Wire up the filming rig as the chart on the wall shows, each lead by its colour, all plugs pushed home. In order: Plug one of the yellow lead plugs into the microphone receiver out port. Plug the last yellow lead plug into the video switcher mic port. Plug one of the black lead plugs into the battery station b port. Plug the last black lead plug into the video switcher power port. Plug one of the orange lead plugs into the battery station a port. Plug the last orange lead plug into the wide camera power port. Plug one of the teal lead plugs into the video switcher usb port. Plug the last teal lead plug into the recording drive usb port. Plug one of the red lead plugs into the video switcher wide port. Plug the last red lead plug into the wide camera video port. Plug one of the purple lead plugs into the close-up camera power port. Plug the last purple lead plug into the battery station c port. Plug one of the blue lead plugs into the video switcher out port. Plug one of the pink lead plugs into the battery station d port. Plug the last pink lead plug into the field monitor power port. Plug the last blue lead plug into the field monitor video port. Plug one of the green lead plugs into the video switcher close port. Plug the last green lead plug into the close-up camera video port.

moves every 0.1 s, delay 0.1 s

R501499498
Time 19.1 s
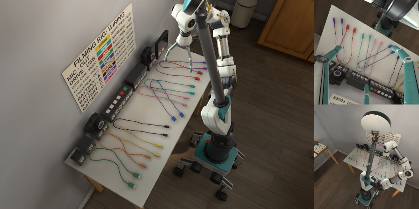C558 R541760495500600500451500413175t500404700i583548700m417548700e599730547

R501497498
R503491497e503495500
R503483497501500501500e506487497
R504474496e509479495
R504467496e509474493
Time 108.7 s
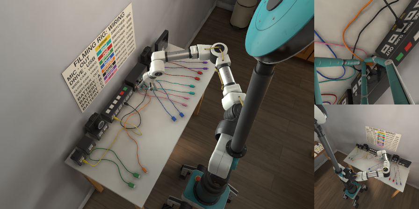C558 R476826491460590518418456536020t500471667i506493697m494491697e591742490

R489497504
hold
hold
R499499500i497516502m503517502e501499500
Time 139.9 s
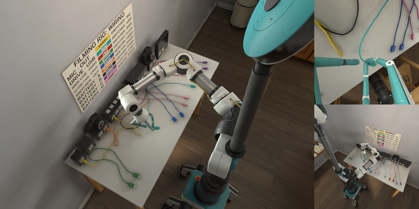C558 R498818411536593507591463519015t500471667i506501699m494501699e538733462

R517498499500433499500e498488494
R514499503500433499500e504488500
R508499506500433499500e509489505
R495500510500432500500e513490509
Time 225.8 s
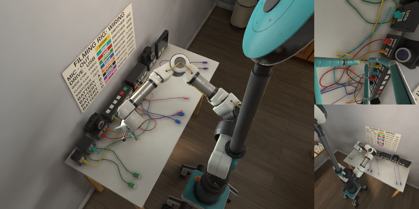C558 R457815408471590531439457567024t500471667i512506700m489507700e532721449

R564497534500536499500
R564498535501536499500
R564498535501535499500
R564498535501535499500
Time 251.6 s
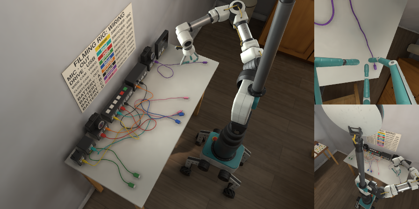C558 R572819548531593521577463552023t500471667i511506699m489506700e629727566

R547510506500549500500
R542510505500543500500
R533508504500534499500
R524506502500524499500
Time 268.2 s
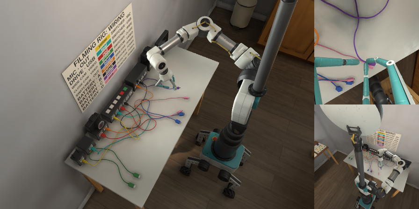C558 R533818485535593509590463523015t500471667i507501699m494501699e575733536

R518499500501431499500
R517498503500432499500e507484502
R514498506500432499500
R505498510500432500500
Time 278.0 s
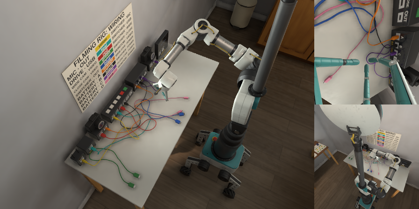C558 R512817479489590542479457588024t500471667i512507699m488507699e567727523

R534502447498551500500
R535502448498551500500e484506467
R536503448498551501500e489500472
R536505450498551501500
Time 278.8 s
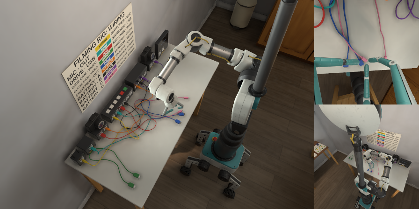C558 R538821445530592524573462557024t500471667i512507699m488507699e557734505

R518507478499523501500
R511504487500514500500
R505502493
hold
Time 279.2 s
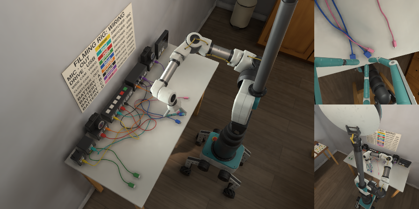C558 R543823439534593517583462541024t500471667i512507699m488507699e556736505

hold
hold
Ri506503500m494503500
hold
hold
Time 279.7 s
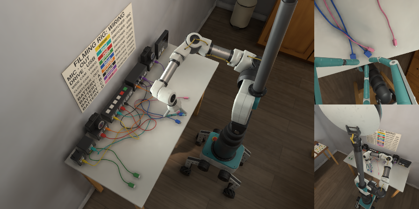C558 R543823439534593516583462540029t500471667i515508699m485508700e556736505

Rm499501500
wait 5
R501501505500499500500
R502504513500498500500
R504508524500497501500
R505511531500496501500
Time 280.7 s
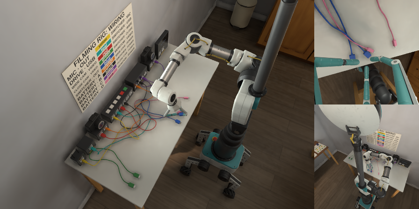C558 R543824441534593517583462541033t500471667i517510699m483510700e557737508

R505514530500496501500
R504515524500497500500
R503517514
R501517506
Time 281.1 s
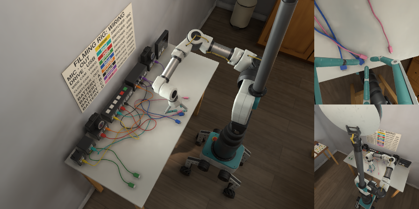C558 R544829451532593518582463544033t500471667i517510699m483510700e560738515

R500515501
R498511498
R497506495
R496502493
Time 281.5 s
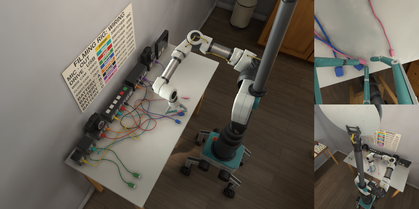C558 R544833452533593518581463544033t500471667i517510699m483510700e559741514

R495500491
R494499490
R494499490
R494500491
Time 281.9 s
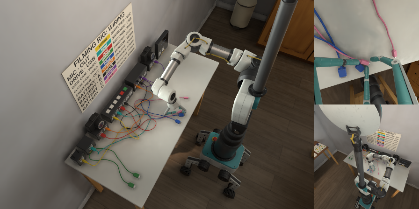C558 R542834449533593518581463544033t500471667i517510699m483510700e558742512

R494500494
R494501496
R496501499
R497501500
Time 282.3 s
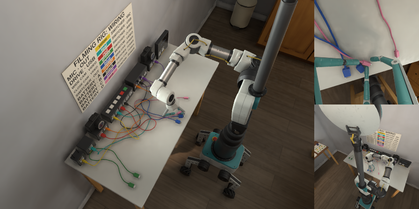C558 R540834448533593518581463545033t500471667i517510699m483510700e557742510

hold
hold
hold
hold
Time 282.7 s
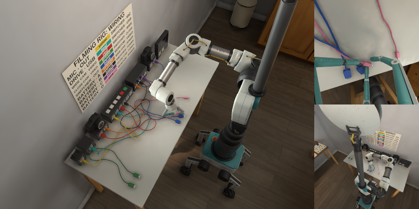C558 R539834448533593518581463545033t500471667i517510699m483510700e557742510

hold
Ri489494501m511493500
hold
Ri491495500m509495500
Ri490495498m510496498
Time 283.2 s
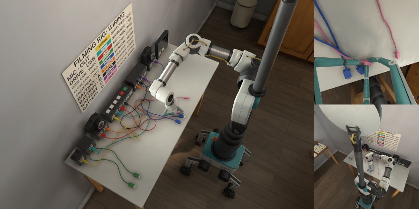C558 R539834448533593518581463545023t500471667i512506701m489505701e557742510

Ri485494496m515494496
Ri481493493m519493494
Ri478493492m521494493
Ri477495491m523495491
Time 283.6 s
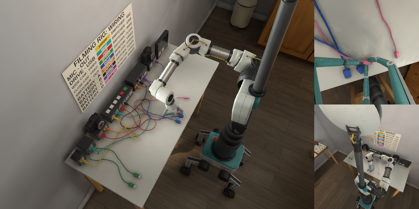C558 R540834448533593518581463545021t500471667i511503701m490503701e557742510

Ri476497491m524497491
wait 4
R501499498
R501496498500501500500
R501492497500502500500
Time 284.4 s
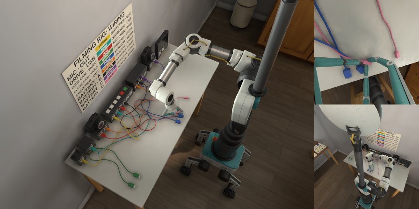C558 R539834448533593518581463545021t500471667i510503701m490504701e557742510

R501487495500506500500
R500484493500510500500
R499483488500516500500e501493500
R497484484500523500500e501493500
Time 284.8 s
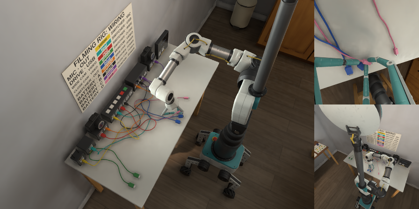C558 R540830446534593515585463537021t500471667i510503701m490503701e558740510

R495487478500530500500e500497499
R493491474500535500500
R491495471500539500500
R490497470500541500500
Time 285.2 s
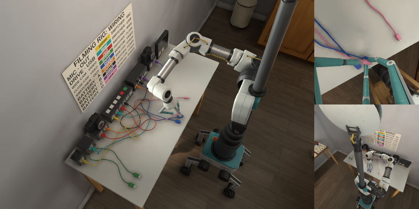C558 R538827439537593504592463510021t500471667i510503701m490503701e558739510

R488499470500542500500
R487500471499542500500
R486502473499542500500
R486503475499541500500
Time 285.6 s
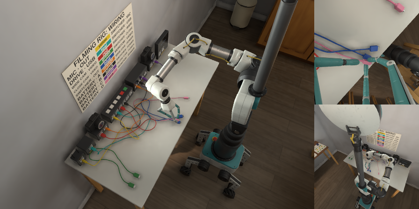C558 R533827428534593485585463463021t500471667i510503701m490503701e558741511

R488506477500538500500
R489509480500533500500
R493513485500526500500
R496514490499518500500
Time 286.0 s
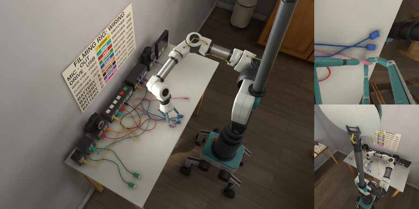C558 R529829420526593473565463433021t500471667i510503701m490503701e558742512

R498513494499511500500
R499511497
R500508498
R500505499
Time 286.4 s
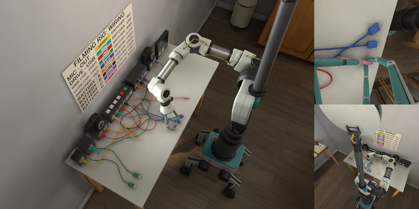C558 R528833419524592470558462428021t500471667i510503701m490503701e558744513

hold
hold
hold
Ri507504500m493504500
Ri512507500m488507500
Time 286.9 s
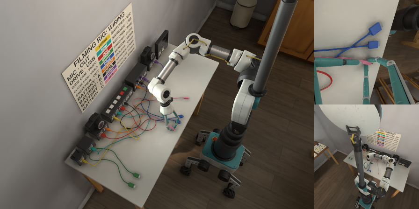C558 R528834419524592470558462428021t500471667i510503701m490503701e558745513

hold
hold
Ri498500499m501500499
Ri496499499m504499499
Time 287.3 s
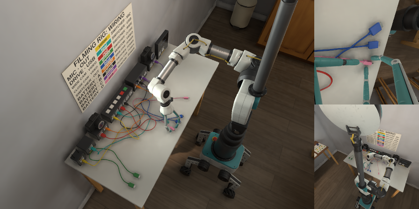C558 R528834419524593470558462428037t500471667i521510701m479510701e558745513

Ri496500499
Rm502500499
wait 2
R501497498
R501493499
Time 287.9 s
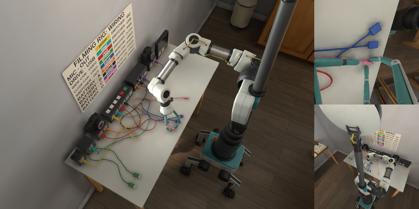C558 R528834419524593470558462428033t500471667i517510700m483510699e558745513

R501487499501498500500
R501482500501495500500
R503479502501488500500
R506480504500480500500
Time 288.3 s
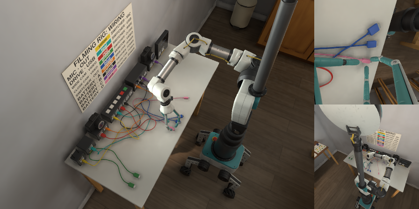C558 R529830419524593471560462429033t500471667i517510700m483510699e558743513

R509483507500469500500
R512488509500460500500
R514491511501453500500
R515493511501451500500
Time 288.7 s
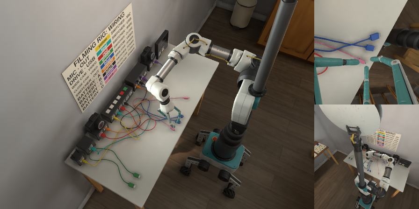C558 R532825423532593481580463454033t500471667i517510700m483510699e557741510

R515494511501453500500e493494478
R514495509501458499500
R511496507501467500500
R509497505501476500500
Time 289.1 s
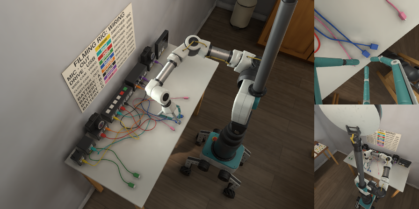C558 R537824428537593501593463502033t500471667i517510700m483510699e555739503

hold
hold
R501499499500498500500
hold
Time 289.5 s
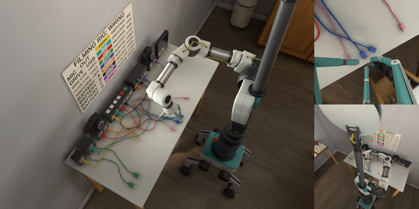C558 R538823429537593506592463513033t500471667i517510700m483510699e555739501

hold
hold
Ri494496500m506497500
hold
hold
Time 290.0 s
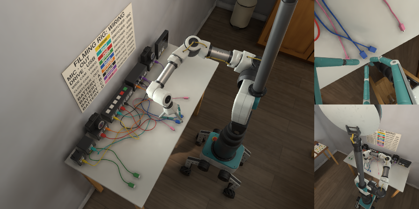C558 R538823429537593506592463513026t500471667i513507700m487507699e555739501

hold
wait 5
R498505506500498500500
R496510513500497500500
R493518522500495499500
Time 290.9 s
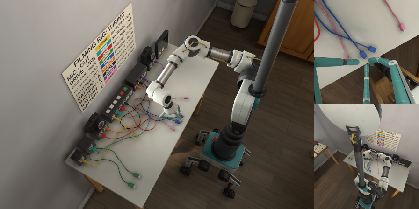C558 R538823429537593506592463513024t500471667i511506700m489507699e555739501

R491522526500494499500
R493523522500494500500
R497521514
R501516507
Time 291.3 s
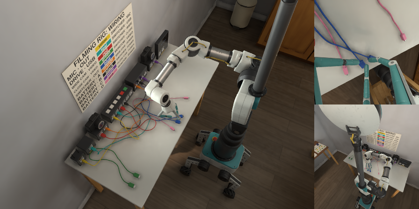C558 R536830437537593508591462519024t500471667i511506700m489507699e555742505

R502510503
R503505501
R503502499
hold
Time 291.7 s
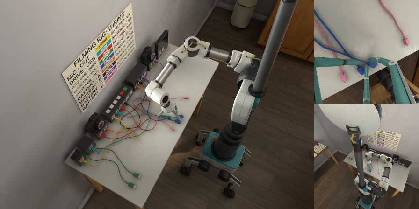C558 R536834439537593508590463520024t500471667i511506700m489507699e556744506

hold
R501500499
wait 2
Ri500501500
Ri498500500m508495499
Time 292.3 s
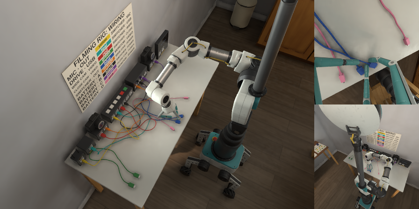C558 R536835439536593508590463520024t500471667i511506700m489506699e556745506

Ri486493496
Ri484492496m507496499
Ri484491495m509495497
Ri483491493m513494495
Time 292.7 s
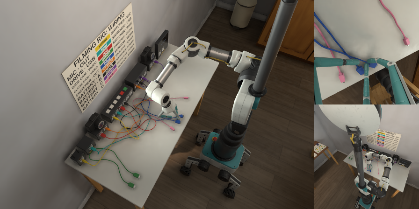C558 R536834439537593508590463520017t500471667i506503699m492503699e556744506

Ri481491492m518494494
Ri481492491m521496492
Ri480494491m523498491
Ri479495491m525500490
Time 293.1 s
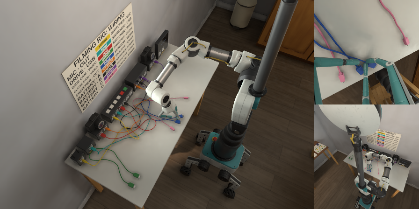C558 R537834439537593508590462520015t500471667i505501699m492501699e556744506

Ri479497491m526502490
hold
hold
hold
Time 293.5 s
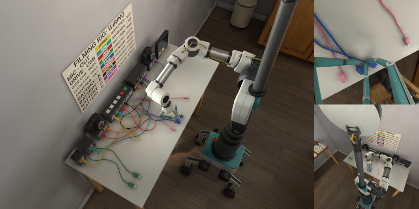C558 R536835439536593508590463520015t500471667i506503699m494502699e556744506

hold
R500499499
R500497499
R501495499
R501490499500498500500
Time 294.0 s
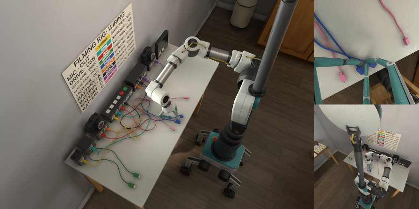C558 R536834439536593508590463520015t500471667i506503699m494503699e556744506

R502484499500496500500
R503478498500488500500
R506474498501478500500
R510473498501464500500
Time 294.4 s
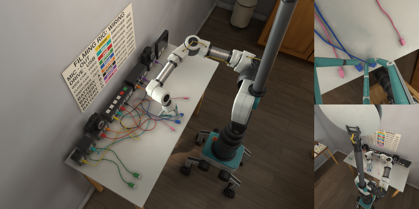C558 R537828439535593512588463530015t500471667i506503699m494503699e556741505

R513473499501453499500
R515475501500443499500
R514479503500438499500e502474488
R508484507500437499500
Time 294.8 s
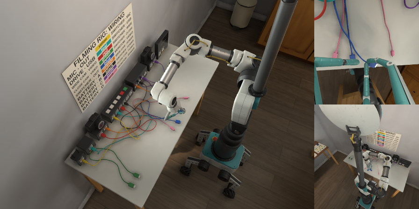C558 R540821440526593527564463567015t500471667i507503699m494502699e555735501

R498489511501438500500
R481493516501442500500
R465497520501445500500
R448499524500449499500
